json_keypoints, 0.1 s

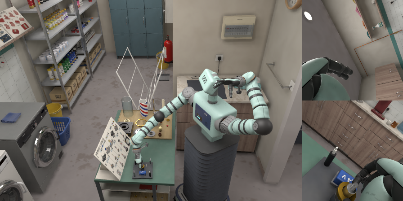R 559 -53 914, -17 9 -98, 50 87 -1, 15, tips 14 20 91, 14 57 92, 5 38 53. L 155 257 1630, 81 55 -21, -58 69 -44, 81, tips 13 10 103, 18 -89 104, 3 -90 105. Base. Camera 922 1086 2340, -32 -76 -57, -91 42 -6
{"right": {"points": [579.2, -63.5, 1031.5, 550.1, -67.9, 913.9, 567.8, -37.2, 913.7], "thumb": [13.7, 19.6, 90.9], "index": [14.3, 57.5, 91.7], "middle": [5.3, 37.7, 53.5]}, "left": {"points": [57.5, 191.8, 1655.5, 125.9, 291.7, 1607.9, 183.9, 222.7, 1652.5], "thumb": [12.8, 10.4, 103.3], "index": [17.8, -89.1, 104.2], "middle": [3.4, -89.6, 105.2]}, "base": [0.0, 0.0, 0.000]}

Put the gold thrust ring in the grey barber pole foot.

{"right": {"points": [580.0, -65.1, 1029.6, 553.4, -61.4, 912.2, 563.9, -43.5, 912.2], "thumb": [13.9, 22.7, 89.7], "index": [15.2, 52.7, 89.8], "middle": [5.3, 37.7, 53.6]}, "left": {"points": [57.6, 191.8, 1655.4, 126.0, 291.8, 1607.8, 184.0, 222.7, 1652.5], "thumb": [12.7, 10.3, 103.3], "index": [17.8, -89.0, 104.3]}, "base": [0.1, 0.1, 0.000]}
